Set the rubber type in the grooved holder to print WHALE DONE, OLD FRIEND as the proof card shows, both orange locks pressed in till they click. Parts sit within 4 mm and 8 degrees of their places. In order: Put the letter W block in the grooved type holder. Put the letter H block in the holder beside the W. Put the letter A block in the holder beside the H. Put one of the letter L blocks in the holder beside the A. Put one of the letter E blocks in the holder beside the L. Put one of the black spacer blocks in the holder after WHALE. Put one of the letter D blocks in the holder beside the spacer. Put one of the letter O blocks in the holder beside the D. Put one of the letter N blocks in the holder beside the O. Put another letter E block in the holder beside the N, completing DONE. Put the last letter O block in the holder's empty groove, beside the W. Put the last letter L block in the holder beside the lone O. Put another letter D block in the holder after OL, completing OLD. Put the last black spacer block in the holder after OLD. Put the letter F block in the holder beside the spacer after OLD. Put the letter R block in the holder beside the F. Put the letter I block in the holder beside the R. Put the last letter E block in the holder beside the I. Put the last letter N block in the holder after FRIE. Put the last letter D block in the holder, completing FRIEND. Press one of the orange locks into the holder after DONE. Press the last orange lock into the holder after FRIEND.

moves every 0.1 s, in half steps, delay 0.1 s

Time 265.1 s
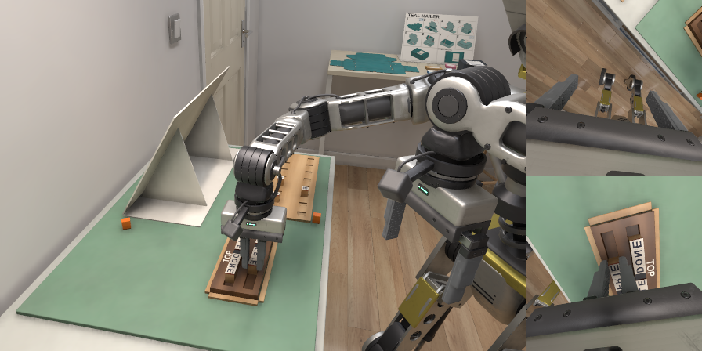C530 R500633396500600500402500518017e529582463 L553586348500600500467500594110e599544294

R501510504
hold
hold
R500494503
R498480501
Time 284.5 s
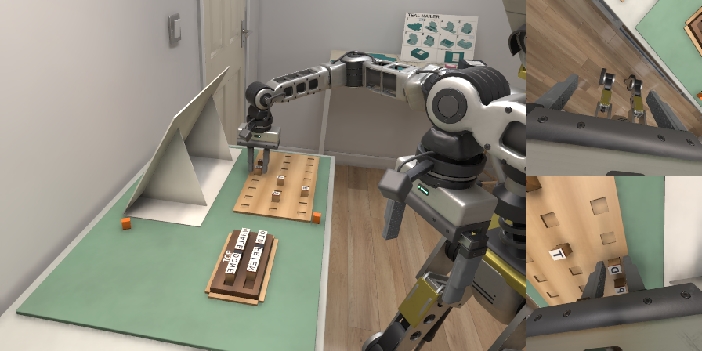C530 R501635496500600500402500518029e566569525 L553586348500600500467500594110e599544294

hold
hold
R500496500
R500478500
R499458496
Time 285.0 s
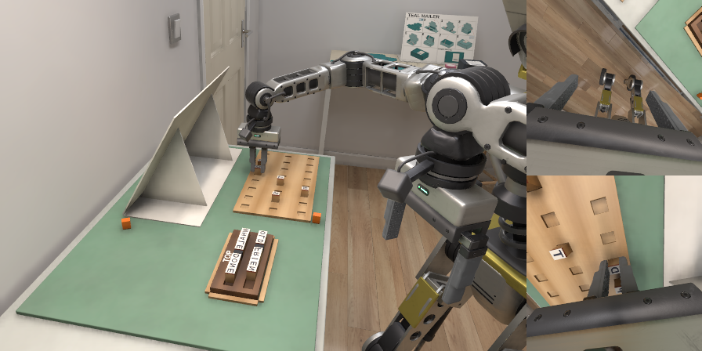C530 R501634496500600500402500518017e566569525 L553586348500600500467500594110e599544294

R499444473
R499444444
R498464414
R498486396e451512468
R498498389
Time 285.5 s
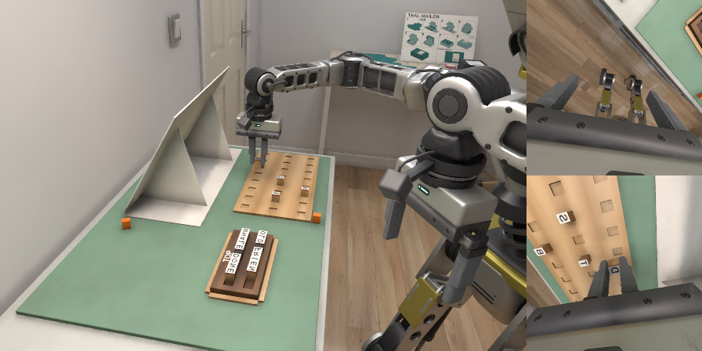C530 R500623480500600500402500518017e559570521 L553586348500600500467500594110e599544294

R499500388
R499502388
R498500386
R497500387
R499502388
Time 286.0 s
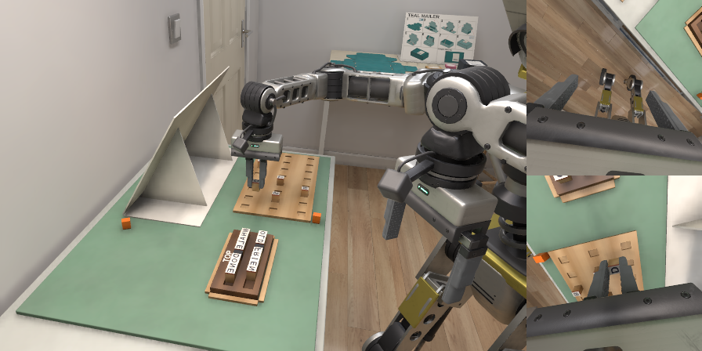C530 R500623450500600500402500518017e544576506 L553586348500600500467500594110e599544295

R499500388
R498500389
R498500389
R499500388
R499500388
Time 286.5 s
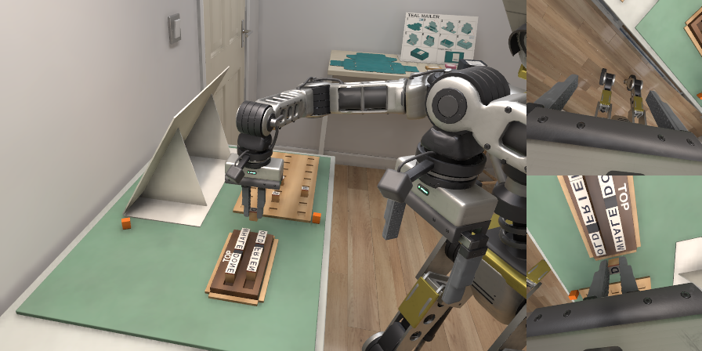C530 R499623420500600500402500518017e532579483 L553586348500600500467500594110e599544295

R498502389
R499506390
R498510396
R499516419
R500518446
